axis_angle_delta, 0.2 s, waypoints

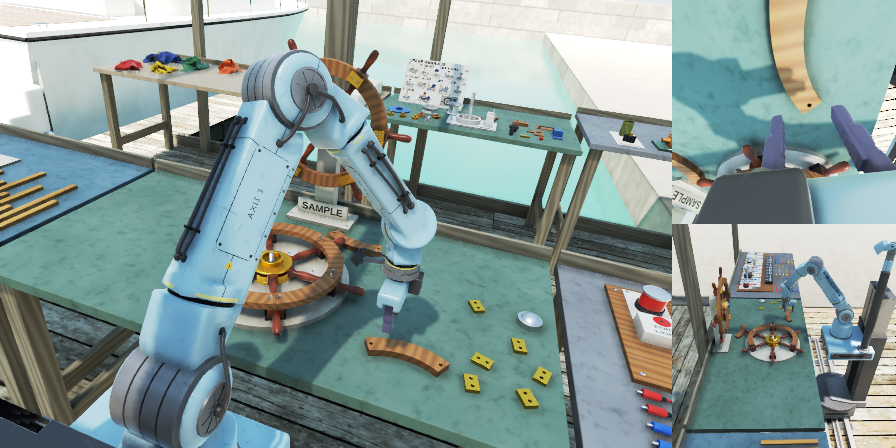R 461 -199 86, 0 -1 -100, -100 2 0, 48. Base. Camera -251 -288 651, 84 26 -48, 34 -94 8

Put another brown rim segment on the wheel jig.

position: 0.2 -3.5 -3.0; rotation: 0.37 0.11 0.92 0.8
base: 0.0 0.0 0.0
